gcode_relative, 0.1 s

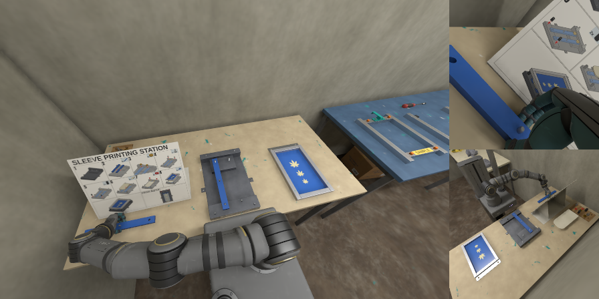R 276 554 12, 0 0 -100, 100 0 0, 25, tips 13 20 104, 17 57 105, 3 57 105. Base. Camera 14 143 735, 62 -14 -77, -22 -98 0

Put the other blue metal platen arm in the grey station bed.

G91 G1 X0.0 Y0.1 Z1.9 A0.0 B0.0 C0.0 S9.6
